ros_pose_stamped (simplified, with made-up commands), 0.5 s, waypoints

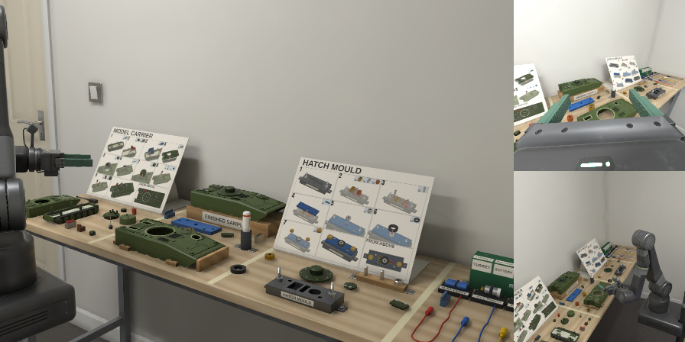R 389 170 274, 87 -49 -7, -48 -87 9, 110. Base. Camera -410 -1155 593, 74 64 -22, 66 -75 2
pose: {position: {x: 0.3894, y: 0.1697, z: 0.2742}, orientation: {x: 0.715, y: -0.153, z: 0.651, w: 0.202}}
gripper: {position: 0.1100}
base: {forward: 0.0000, left: 0.0000, turn_left: 0.000}

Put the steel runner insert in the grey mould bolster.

pose: {position: {x: 0.3894, y: 0.1695, z: 0.2742}, orientation: {x: 0.715, y: -0.153, z: 0.651, w: 0.202}}
base: {forward: 0.0378, left: -0.1487, turn_left: 0.000}
